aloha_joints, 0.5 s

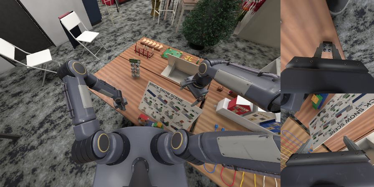R joints 20 -4 17 119 -21 65 -103, 322 -281 352, 0 0 -100, 95 32 0, 110. L joints 11 62 9 113 -84 28 -79, 391 167 19, 0 0 -100, -43 90 0, 30. Torso joints 575. Base. Head 0 58. Camera 41 0 834, 53 0 -85, 0 -100 0
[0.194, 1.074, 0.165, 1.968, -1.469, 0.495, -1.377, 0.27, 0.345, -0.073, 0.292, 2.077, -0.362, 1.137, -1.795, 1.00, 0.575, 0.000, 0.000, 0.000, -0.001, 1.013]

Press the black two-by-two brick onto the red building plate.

[0.201, 0.910, 0.279, 2.052, -1.294, 0.595, -1.625, 0.00, 0.345, -0.074, 0.292, 2.077, -0.362, 1.137, -1.796, 1.00, 0.575, 0.000, 0.000, 0.000, 0.000, 1.011]
